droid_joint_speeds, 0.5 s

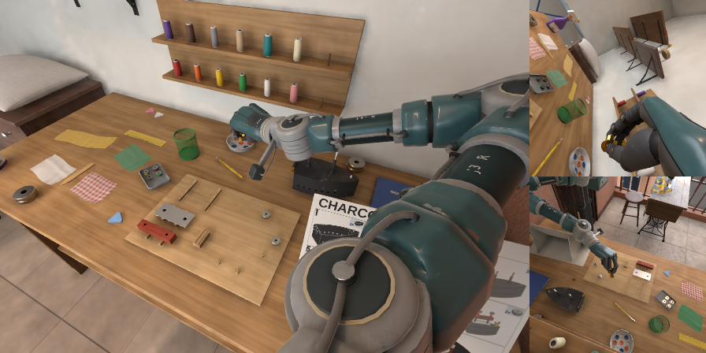R joints 67 115 -88 124 -5 -28 76, 426 -528 258, 46 -45 -76, 87 5 49, 2, tips 16 37 124, 24 54 126, 7 55 125, -10 43 55, -22 42 51. Torso joints 733. Base. Head -60 45. Camera 93 -77 657, 36 -61 -71, -86 -51 0

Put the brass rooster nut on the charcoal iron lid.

[-0.24, 0.44, 0.03, -0.15, 0.26, 0.58, 0.05, 1.00, 0.000, 0.000, 0.000, 0.000, 0.000, 0.000, 0.000, 0.000, 0.000, 0.000, 0.000, 0.000, 0.000, 0.000, 0.000, 0.000, 0.000, 0.000, 0.000, 0.00, 0.00]
